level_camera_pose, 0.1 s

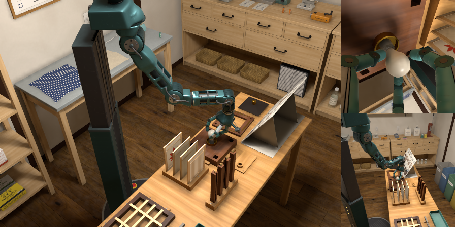R 157 1300 1402, -55 83 -10, -80 -56 -21, 50, tips 0 -33 152, 28 16 153, -29 17 153. Base. Camera 1407, -3 63 77, 100 5 0
R539825601445583490420444479050t500500500i500500500m500500500 B500500500

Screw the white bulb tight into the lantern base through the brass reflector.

R539825601446583487421444475052t500499501i502501500m500501500
